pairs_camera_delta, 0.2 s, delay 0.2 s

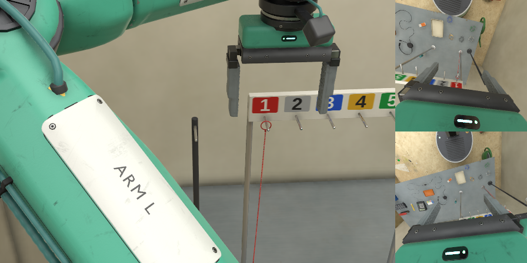R 321 -67 570, 2 84 54, -100 0 2, 110. L 109 -37 725, 0 83 55, -100 3 -5, 110. Camera 1679, -1 -84 -54

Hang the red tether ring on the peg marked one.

R: position x=+0 y=+0 z=+1 rotation rx=+0.0 ry=+0.0 rz=+0.0 | L: position x=+1 y=-1 z=-11 rotation rx=-0.3 ry=+0.0 rz=+0.0
